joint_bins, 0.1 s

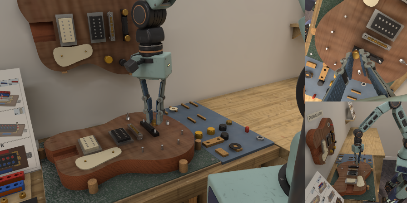R joints -8 26 23 111 -14 46 -111, 433 204 117, 0 0 -100, 50 87 0, 18. Torso joints 391. Base. Camera -209 281 412, 93 -11 -36, -13 -99 -5

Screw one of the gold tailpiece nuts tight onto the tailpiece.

128 129 128 129 127 126 129 19 128 128 128 128
